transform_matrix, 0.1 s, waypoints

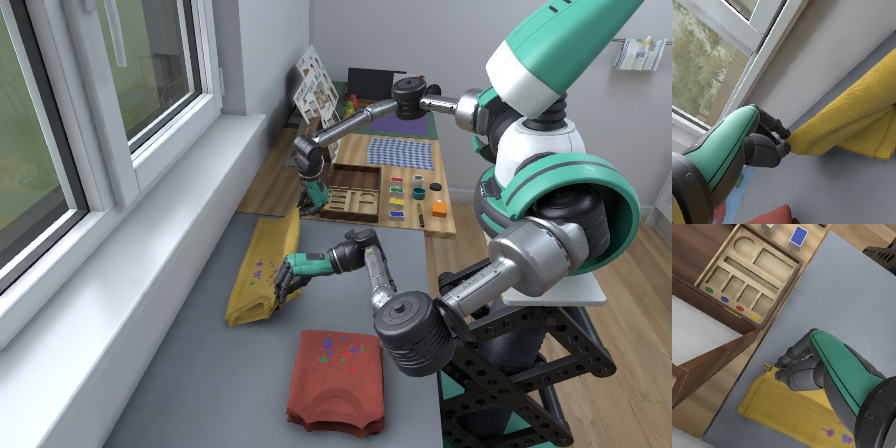R 551 -280 86, 57 -21 -79, -82 -6 -57, 0, tips 14 41 125, 22 52 126, 5 52 126, -13 47 121, -27 49 110. L 530 99 89, 46 28 -84, -87 -4 -49, 0, tips 15 -47 122, 24 -56 127, 4 -42 123, -12 -47 122, -28 -49 110. Base. Camera 356 834 783, 7 -83 -56, -99 -11 4
right matrix: -0.070 -0.818 0.571 0.551 -0.976 -0.063 -0.209 -0.280 0.206 -0.572 -0.794 0.086; gripper: 0.000; thumb: 0.014 0.041 0.125; index: 0.022 0.052 0.126; middle: 0.005 0.052 0.126; ring: -0.013 0.047 0.121; little: -0.027 0.049 0.110
left matrix: 0.174 -0.871 0.460 0.530 -0.959 -0.043 0.282 0.099 -0.225 -0.490 -0.842 0.089; gripper: 0.000; thumb: 0.015 -0.047 0.122; index: 0.024 -0.056 0.127; middle: 0.004 -0.042 0.123; ring: -0.012 -0.047 0.122; little: -0.028 -0.049 0.110
base: 0.000 0.000 0.000

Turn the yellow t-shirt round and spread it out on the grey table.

right matrix: -0.055 -0.819 0.572 0.546 -0.976 -0.078 -0.206 -0.281 0.213 -0.569 -0.794 0.087; gripper: 0.001; thumb: 0.020 0.077 0.105; index: 0.019 0.030 0.116; middle: 0.005 0.041 0.120; ring: -0.012 0.047 0.121; little: -0.028 0.050 0.110
left matrix: 0.186 -0.870 0.456 0.518 -0.956 -0.053 0.288 0.099 -0.226 -0.490 -0.842 0.090; thumb: 0.019 -0.073 0.107; index: 0.019 -0.033 0.116; middle: 0.005 -0.037 0.119
